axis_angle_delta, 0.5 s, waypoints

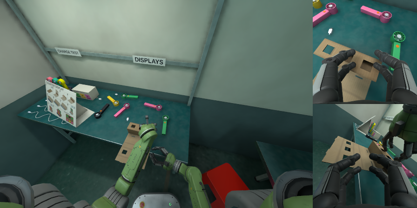R 375 12 63, 54 82 -16, 76 -40 51, 20, tips 19 -18 147, 18 18 146, -18 18 147, -18 -17 146. L 542 51 105, 66 6 -74, 9 -100 0, 45, tips 18 30 147, 18 -31 147, -18 -31 147, -18 30 147. Base. Camera 112 -2 765, 71 -1 -70, -2 -100 0

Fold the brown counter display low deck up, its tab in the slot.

right position: -8.4 2.9 -4.2; rotation: -0.55 -0.79 0.26 23.6; gripper: 2.0; index: 0.0 0.0 0.0; middle: 0.0 0.1 -0.1; ring: 0.0 0.0 0.0
left position: 0.2 -0.5 -2.1; rotation: -0.04 0.69 0.73 0.4; gripper: 4.5; thumb: 0.0 0.0 0.0; index: 0.0 0.0 0.0; middle: 0.0 0.0 0.0; ring: 0.0 0.0 0.0
base: 0.0 0.0 0.0
